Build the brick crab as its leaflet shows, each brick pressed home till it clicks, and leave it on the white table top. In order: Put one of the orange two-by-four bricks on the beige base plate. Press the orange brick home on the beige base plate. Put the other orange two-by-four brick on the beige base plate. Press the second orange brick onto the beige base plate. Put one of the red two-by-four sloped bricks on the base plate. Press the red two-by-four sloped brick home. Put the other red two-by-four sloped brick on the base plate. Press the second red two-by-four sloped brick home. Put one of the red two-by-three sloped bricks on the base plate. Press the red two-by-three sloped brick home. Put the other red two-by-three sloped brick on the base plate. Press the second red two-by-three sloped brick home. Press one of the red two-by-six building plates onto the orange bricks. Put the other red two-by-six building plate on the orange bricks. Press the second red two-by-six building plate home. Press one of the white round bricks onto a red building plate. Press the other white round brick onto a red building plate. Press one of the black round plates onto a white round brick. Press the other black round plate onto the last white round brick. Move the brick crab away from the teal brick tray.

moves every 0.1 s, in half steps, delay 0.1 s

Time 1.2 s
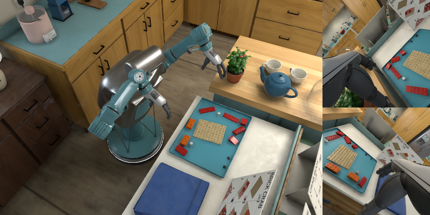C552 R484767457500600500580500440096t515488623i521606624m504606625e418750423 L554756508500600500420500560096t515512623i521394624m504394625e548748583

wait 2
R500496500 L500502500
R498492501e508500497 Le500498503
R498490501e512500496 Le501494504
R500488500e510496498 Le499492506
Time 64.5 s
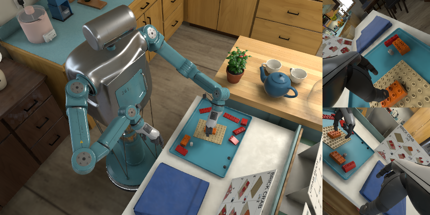C552 R474786423500600500588500452054t515500624i516595625m506543574e408740375 L549813454500600500538500593029t515484625i515423625m507456574e522771534

L510500528500494500500 B500500485
L512502531501494502500 B500500484
L513502532500492500500 B500500483
L512500531500492500500 B500500482
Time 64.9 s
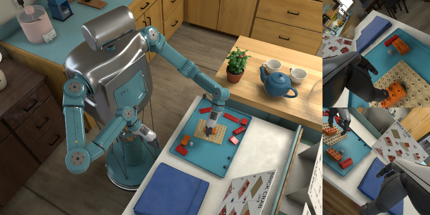C552 R470786420500600500585500447054t515500624i516595625m506543574e402740376 L549813454500600500537500593029t515484625i515423625m507456574e523771535

L511500534500492500500 B500500482
L513500535500492500500 B500500481
L512500538500492500500 B501499480
L513500540500492500500 B501499479
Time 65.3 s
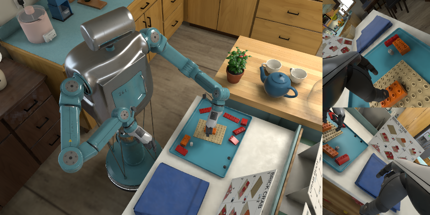C552 R465786418501600500582500442054t515500624i516595625m506543574e394740377 L549813454500600500537500593029t515484625i515423625m507456574e525772536

L515500538500492500500 B500500479
L514500541501492502500 B500500478
L514500544501490502500 B500500478
L514502541500490500500 B500500477
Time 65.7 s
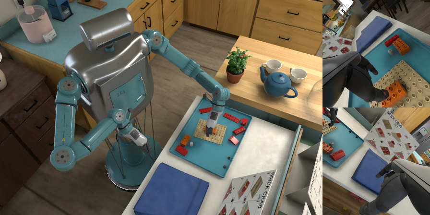C552 R459786415501600500578500437054t515500624i516595625m506543574e386740379 L549813454500600500538500593029t515484625i515423625m507456574e527772537

L516502543500490500500 B500499477
L515500546500490500500 B500499477
L515500546500490500500 B500500476
L517500545500490500500 B500500476
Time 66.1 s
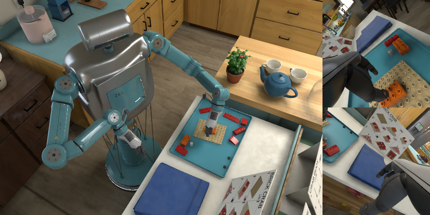C552 R452787412501600500573500432054t515500624i516595625m506543574e377740382 L549813454500600500537500593029t515484625i515423625m507456574e529771539

L517500545500490500500 B500500476
L515500546500490500500 B500500475
L515500546500490500500 B500499475
L515500546500490500500 B500499475
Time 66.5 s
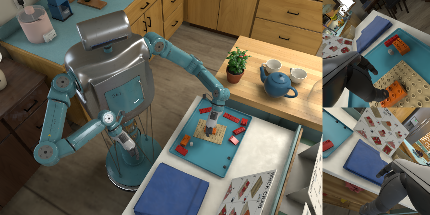C552 R446786410501600500568500426054t515500624i516595625m506543574e368740386 L549813454500600499537501593029t515484625i515423625m507456574e531769540

L515500546502490499500 B500500476
L517500545500490500500 B500500476
L518500546500490500500 B500500476
L515500546501490502500 B500500476
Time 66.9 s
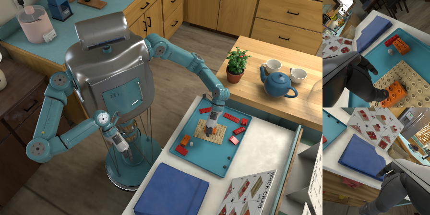C552 R439787409501600500562500421054t515500624i516595625m506543574e360740390 L549813454500600500537500593029t515484625i515423625m507456574e533766541

L514500544501490502500 B500499476
L517502545500490500500 B501499476
L516500543500490500500 B501500476
L514500541500490500500 B500500477
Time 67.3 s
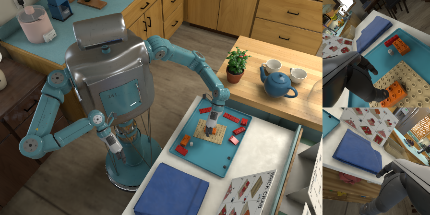C552 R432787407501600500556500417054t515500624i516595625m506543574e352740394 L549813454500600500537500593029t515484625i515423625m507456574e535763541

L514502541502492499500 B500500478
L514500541502492499500 B500500479
L513500540500492500500 B500499479
L513500540500492500500 B500499479
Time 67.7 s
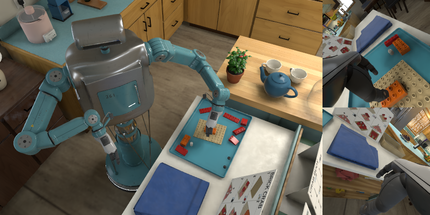C552 R426787407500600500550500414054t515500624i516595625m506543574e345740399 L549813454500600500538500593029t515484625i515423625m507456574e535761541

L512500538500492500500 B500500480
L513500535500492500500 B500500481
L513502532500492500500 B500500482
L512500531500492500500 B500500482
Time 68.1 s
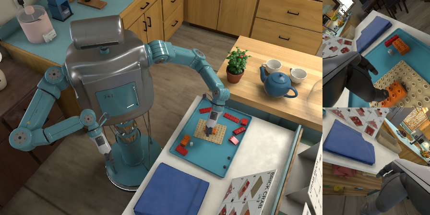C552 R420787407501600500545500411054t515500624i516595625m506543574e339740404 L549813454500600500538500593029t515484625i515423625m507456574e534760541

L510500532500492500500 B500500483
L512500531500494500500 B500500484
L510500528502494499500 B500499485
L508500526502494499500 B500499486
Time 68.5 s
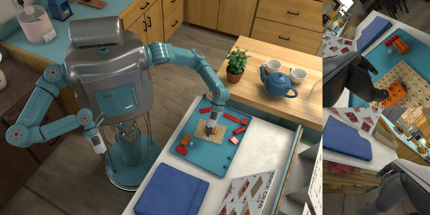C552 R415786407500600500540500409054t515500624i516595625m506543574e334740408 L549813454500600500538500593029t515484625i515423625m507456574e533760540

L507500524500494500500 B500500487
L509500523500496500500 B500500488
L509502520501496502500 B500500490
L507500517501496502500 B500500491
